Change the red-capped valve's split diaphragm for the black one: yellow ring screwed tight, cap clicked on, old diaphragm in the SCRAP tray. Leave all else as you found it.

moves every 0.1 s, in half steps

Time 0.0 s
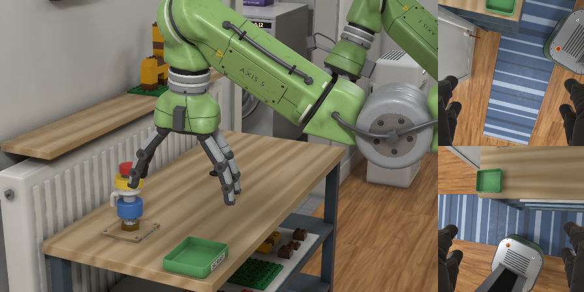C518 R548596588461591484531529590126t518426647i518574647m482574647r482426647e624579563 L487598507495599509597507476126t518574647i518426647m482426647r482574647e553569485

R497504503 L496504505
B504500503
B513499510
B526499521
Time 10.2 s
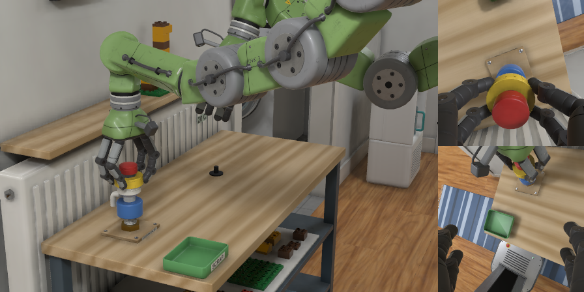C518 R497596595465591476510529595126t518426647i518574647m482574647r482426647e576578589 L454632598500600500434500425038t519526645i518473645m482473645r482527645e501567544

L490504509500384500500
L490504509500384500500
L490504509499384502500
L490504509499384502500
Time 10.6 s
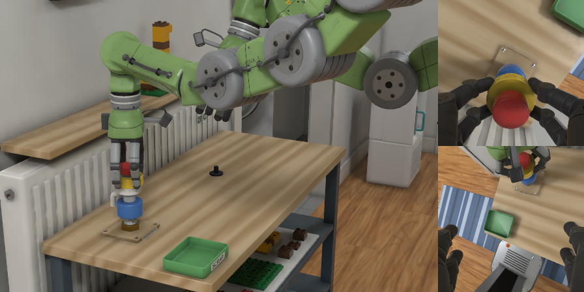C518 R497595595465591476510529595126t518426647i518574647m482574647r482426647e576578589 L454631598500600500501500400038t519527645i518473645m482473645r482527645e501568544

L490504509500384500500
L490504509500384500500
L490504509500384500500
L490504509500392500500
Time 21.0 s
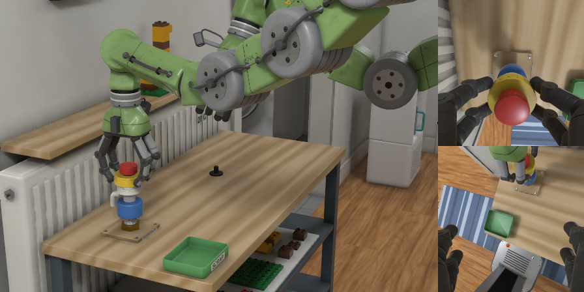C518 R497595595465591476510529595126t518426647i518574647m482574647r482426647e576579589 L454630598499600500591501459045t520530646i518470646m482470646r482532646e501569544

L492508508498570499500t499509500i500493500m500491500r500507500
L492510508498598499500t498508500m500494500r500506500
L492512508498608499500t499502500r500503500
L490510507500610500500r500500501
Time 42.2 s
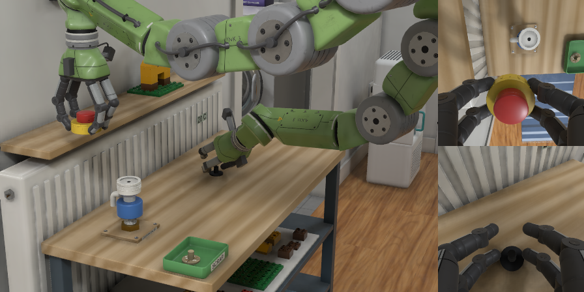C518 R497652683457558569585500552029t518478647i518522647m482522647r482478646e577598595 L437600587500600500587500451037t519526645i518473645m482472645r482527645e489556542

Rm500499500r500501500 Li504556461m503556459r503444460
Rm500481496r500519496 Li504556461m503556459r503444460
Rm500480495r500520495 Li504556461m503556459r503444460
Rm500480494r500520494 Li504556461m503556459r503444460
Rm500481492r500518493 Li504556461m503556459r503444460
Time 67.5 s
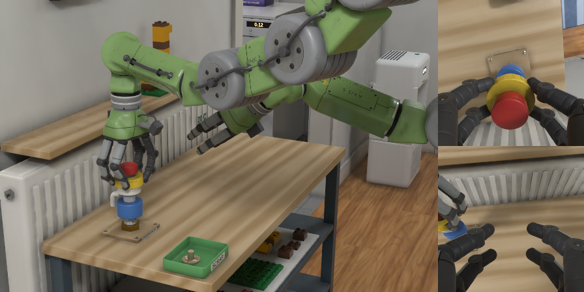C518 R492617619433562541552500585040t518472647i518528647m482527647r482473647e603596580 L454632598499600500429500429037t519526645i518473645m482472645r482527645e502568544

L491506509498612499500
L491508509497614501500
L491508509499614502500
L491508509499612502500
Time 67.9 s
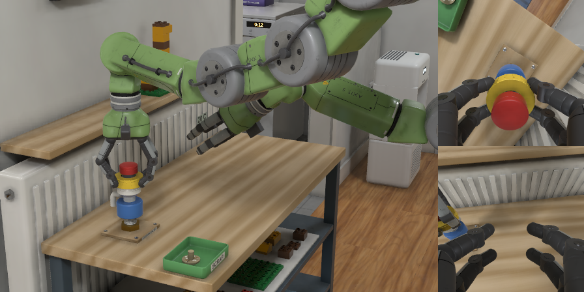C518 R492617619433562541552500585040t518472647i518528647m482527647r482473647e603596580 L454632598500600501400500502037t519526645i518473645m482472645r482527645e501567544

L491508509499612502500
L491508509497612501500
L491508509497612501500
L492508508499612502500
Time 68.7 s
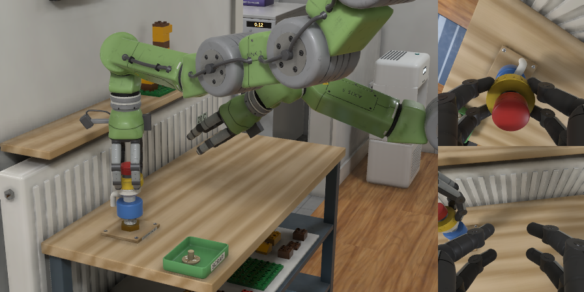C518 R492617619433562541552500585040t518472647i518528647m482527647r482473647e603597580 L454632598500600500505500600037t519526645i518473645m482472645r482527645e501563545

L492508508500612500500
L492508508499612502500
L492508508500610500500
L492508508500596500500
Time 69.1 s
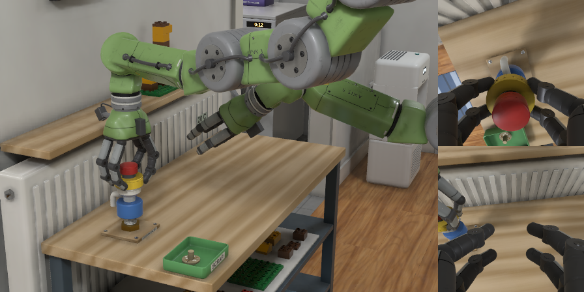C518 R492617619433562541552500585040t518472647i518528647m482527647r482473647e603597580 L454632598499600500574500567037t519526645i518473645m482472645r482527645e501561545

L490508507500576500500
L490508507500556500500
L490508507500540500500
L490508507500524500500
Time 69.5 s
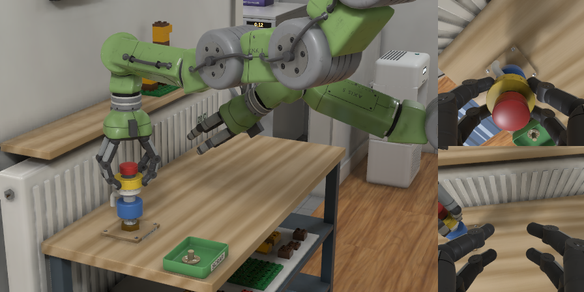C518 R492617619433562541552500585040t518472647i518528647m482527647r482473647e603597580 L454632598499600500592501539037t520525645i518472645m482472645r482527645e501560545

hold
hold
L490508507500504500500t498468485i501547474m501547475r501454475
L490508507500502500500t499488496i500519495m500518495r500482495
L490508507500500500500t500501500i500500501m500500501r500500501
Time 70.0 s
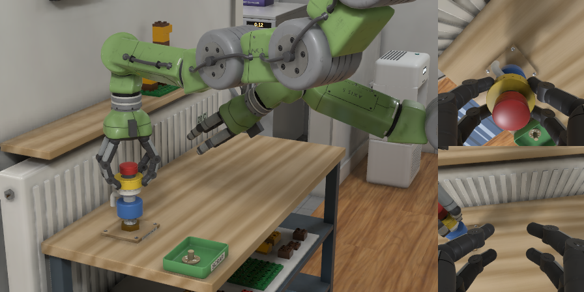C518 R492617619433562541552500585040t518472647i518528647m482527647r482473647e603597580 L454632598499600500593501537038t520526645i518472645m482472645r482527645e501560545

L490510509500500500500t500501500i500499500m500499500r500501500
L491510509500500500500t500501500i500499500m500499500r500501500
L491508509t500501500i500499500m500499500r500501500
L490498507501500498500t499505500i500495500m500495500r500504500
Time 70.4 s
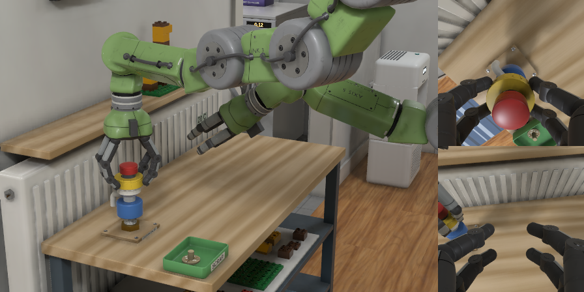C518 R492617619433562541552500585040t518472647i518528647m482527647r482473647e603597580 L454632598499600500592501539044t520529645i518469646m482469646r482530646e501560545

L490482509t499513501i500489500m500489500r500512500
L490454509t498514501i500488500m500488500r500511501
L492432503500498500500t499508501i500493500m500493500r500507501
L498428479498488499500t499502500i500498500
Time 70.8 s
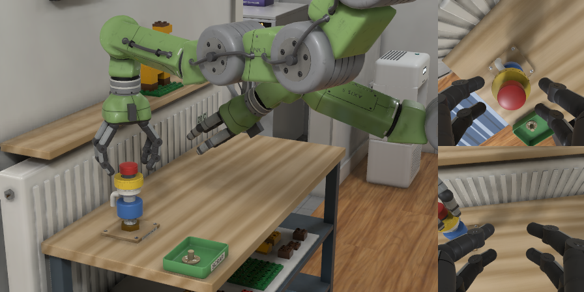C518 R492617619433562541552500585040t518472647i518528647m482527647r482473647e603597580 L454622598499600501592500539068t519542646i518458646m482459646r482541647e502558544

L502440455498476499500t500499500
L507460435498468499500
L510476428498464499500
L510486428496464498500
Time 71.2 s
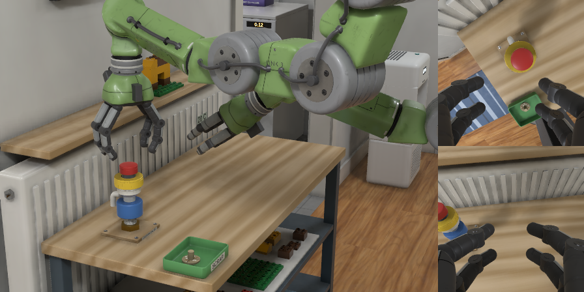C518 R492617619433562541552500585040t518472647i518528647m482527647r482473647e603597580 L457611586498600501582501557067t519541646i518459646m482458646r482541647e507560534

L509490436497468497500
L502496455499476497500
L499500473498484499500
L496504489
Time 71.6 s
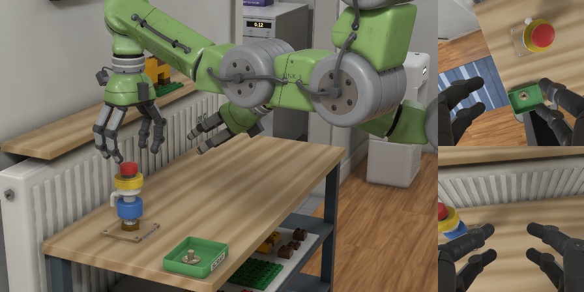C518 R492617619433562541552500585040t518472647i518528647m482527647r482473647e603597580 L459608575499600501571500571067t519541646i518459646m482458646r482541647e511562527

hold
hold
hold
hold
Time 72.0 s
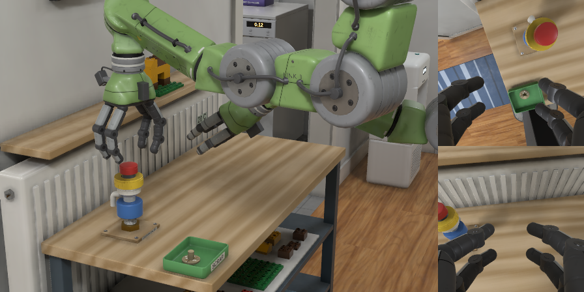C518 R492617619433562541552500585040t518472647i518528647m482527647r482473647e603597580 L459608574499600500570501571067t519541646i518459646m482458646r482541647e511562527

hold
hold
hold
hold
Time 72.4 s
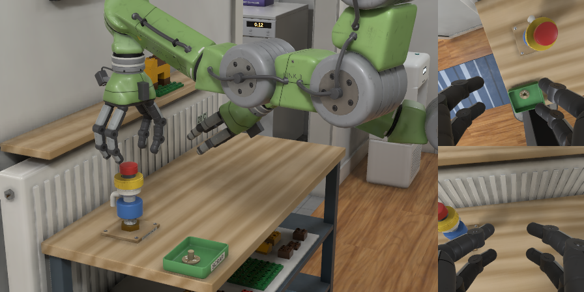C518 R492617619433562541552500585040t518472647i518528647m482527647r482473647e603597580 L459608574499600500570501571067t519541646i518459646m482458646r482541647e511562527

hold
hold
hold
hold
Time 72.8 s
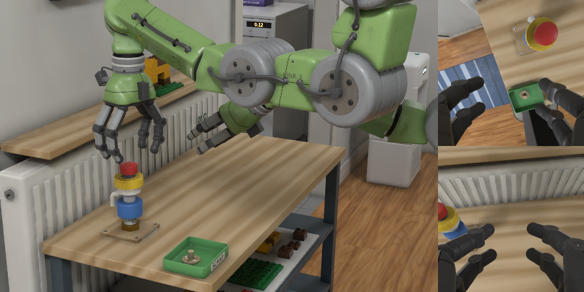C518 R492617619433562541552500585040t518472647i518528647m482527647r482473647e603597580 L459608574499600500570501571067t519541646i518459646m482458646r482541647e510562527

done
